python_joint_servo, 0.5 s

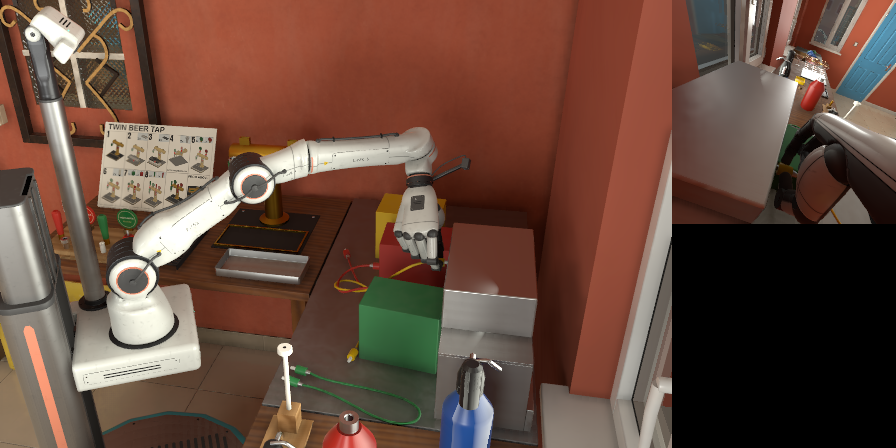R joints 1 51 41 -78 118 87, 777 -166 200, 25 -14 -96, -55 -83 -2, 2, tips 19 50 154, 26 83 157, 9 64 89, -14 61 80, -32 59 72. Torso joints 409. Base. Camera 179 -1450 1072, 23 85 -48, 96 -27 -2
arm.servo_j([0.013, 0.884, 0.720, -1.356, 2.061, 1.526])
arm.gripper.move(0.002)
arm.move_thumb(0.019, 0.050, 0.154)
arm.move_index(0.026, 0.083, 0.157)
arm.move_middle(0.009, 0.064, 0.089)
arm.move_ring(-0.014, 0.061, 0.080)
arm.move_little(-0.032, 0.059, 0.072)
torso.move(0.409)
base.move(0.000, 0.000, 0.000)

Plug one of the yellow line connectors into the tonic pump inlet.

arm.servo_j([0.024, 1.121, 0.293, -1.543, 2.337, 1.271])
arm.gripper.move(0.000)
arm.move_thumb(0.026, 0.079, 0.137)
arm.move_index(0.033, 0.051, 0.134)
arm.move_little(-0.031, 0.059, 0.072)
torso.move(0.408)
